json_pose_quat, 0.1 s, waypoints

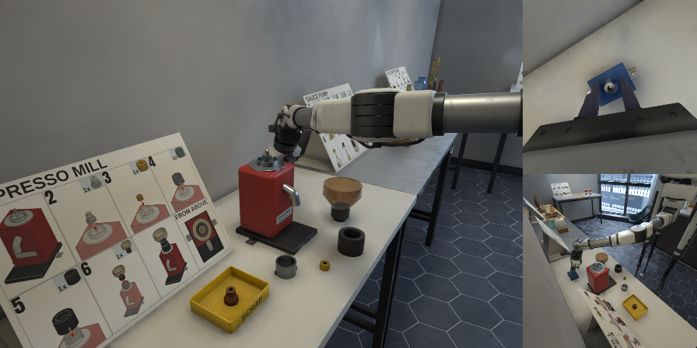R 922 -314 53, 34 -16 -93, -43 -90 -1, 35. Camera 524 583 471, 41 -83 -38, -90 -44 -1
{"arm": {"position": [0.922, -0.314, 0.053], "rotation": [0.039, 0.957, -0.216, 0.187], "gripper": 0.035}}

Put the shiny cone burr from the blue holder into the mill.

{"arm": {"position": [0.921, -0.314, 0.054], "gripper": 0.032}}
